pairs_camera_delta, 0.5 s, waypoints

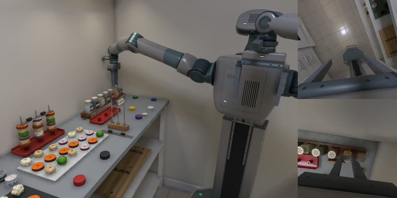R -270 -117 1635, -2 95 32, 35 -30 89, 35. L 390 -4 758, -2 95 33, -80 -21 56, 128. Base. Camera 563, 2 -95 -32

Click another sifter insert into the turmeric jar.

R: position x=-1 y=+2 z=+3 rotation rx=+0.1 ry=-0.1 rz=+0.3 grip=-4 | L: position x=+0 y=+1 z=-1 | base forward=+0 left=+0 turn_left=+0.0
